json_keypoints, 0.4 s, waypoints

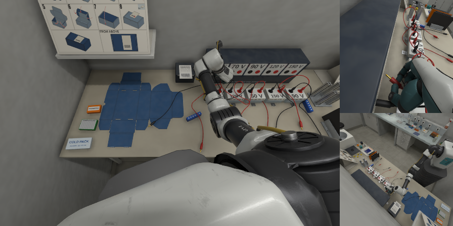R 508 -509 90, 35 -11 -93, -53 -84 -10, 0, tips 21 38 106, 19 58 106, 7 45 62, -11 43 55, -22 42 50. Base. Head -20 60. Camera 56 -27 714, 46 -17 -87, -34 -94 0
{"arm": {"points": [466.0, -495.9, 201.6, 512.9, -500.9, 90.8, 502.2, -517.7, 88.9], "thumb": [21.4, 38.3, 105.6], "index": [18.6, 58.0, 106.0], "middle": [6.5, 45.0, 61.8], "ring": [-10.8, 43.2, 55.2], "little": [-22.4, 41.8, 49.9]}, "base": [0.0, 0.0, 0.000], "head": [-0.350, 1.051]}

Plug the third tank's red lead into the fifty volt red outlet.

{"arm": {"points": [460.3, -494.5, 201.6, 507.2, -499.5, 90.8, 496.6, -516.3, 88.8], "thumb": [22.6, 51.6, 98.4], "index": [21.6, 45.9, 98.9], "middle": [6.5, 45.0, 61.7], "ring": [-11.1, 43.2, 55.3], "little": [-22.0, 41.8, 49.8]}}
